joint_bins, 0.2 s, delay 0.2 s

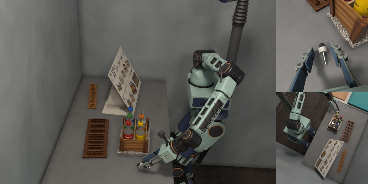R joints -104 72 -42 80 -8 44 105, 334 520 38, 69 -17 -70, -23 -97 1, 46. Torso joints 379. Base. Camera 347 1666 1110, 3 -86 -51, -100 -5 4

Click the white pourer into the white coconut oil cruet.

128 129 128 127 128 128 128 85 128 128 128 128
